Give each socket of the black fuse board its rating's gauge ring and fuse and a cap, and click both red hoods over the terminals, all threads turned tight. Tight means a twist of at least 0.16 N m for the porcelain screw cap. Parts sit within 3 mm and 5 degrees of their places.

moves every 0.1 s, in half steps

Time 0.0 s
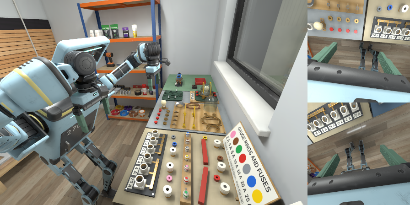C528 R441578362499600500464499407110e392547307 L494581454500600500464500407110e461552519

hold
B501500503
B502501512
B505503524
B507504536
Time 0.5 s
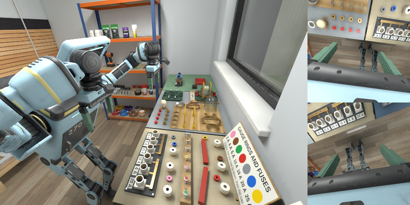C528 R445578366499600500469499405110e397547309 L494581460501600500469500405110e459552522

B509505546
B511506556
B513508564
B514509570
B514509574
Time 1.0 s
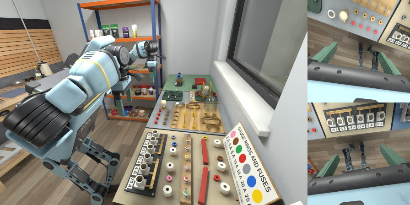C528 R466578390499600499491499400110e429547322 L492581493501600500491500400110e444552544

B515509577
B515509578
B515509577
B514508574
B513508569
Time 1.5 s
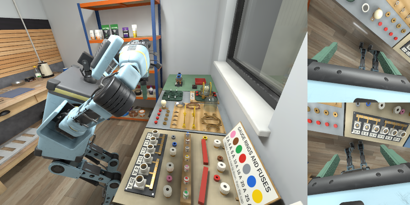C528 R481578421499600499517499402110e466547349 L479581527500600500517500402110e417552566

B512507562
B511506554
B509505545
B507504533
B504503522
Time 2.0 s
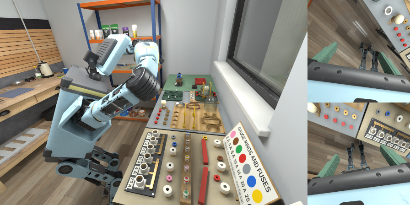C528 R486578447500600499536499407110e486547372 L464581551500600500536500407110e397552576

B502501510
hold
hold
hold
hold
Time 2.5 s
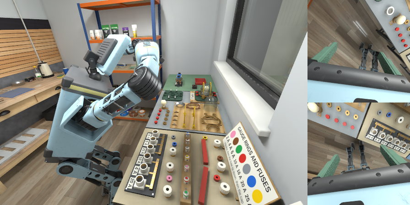C528 R486578448500600499537499407110e487547374 L463581551500600500537500407110e395552577

R500490500500500500460
R504482496500502500460
R513494488500508500460
R525518479500516500460
R538548470500524500463
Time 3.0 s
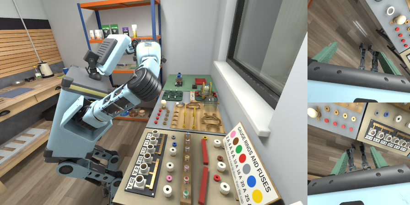C528 R490579445500600499529500404053e488547372 L463581551500600500537500407110e395552577

R543568464500530500500
R544580462500532500500e507538455
R545582460500532500500e503536453
R545582460500534500500
R546582462500534500500
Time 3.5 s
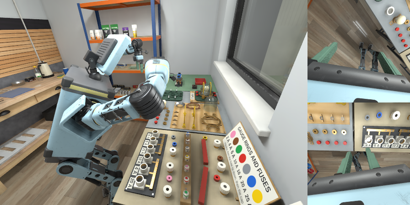C528 R502600434499600499499499400037e489558361 L463581551500600500537500407110e395552577

R546582462500532500500
R545582463500532500500
R544582462500534500500e498538469
R544582462499534499500e495532469
R542584466499532499500e499534479
